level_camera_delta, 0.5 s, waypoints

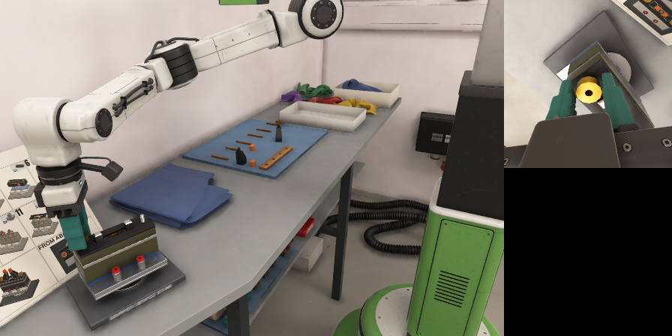R -334 398 569, 0 100 0, -23 0 97, 33. Base. Camera 1397, -1 42 91, 100 3 0

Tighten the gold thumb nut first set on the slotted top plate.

R500496500500397500500
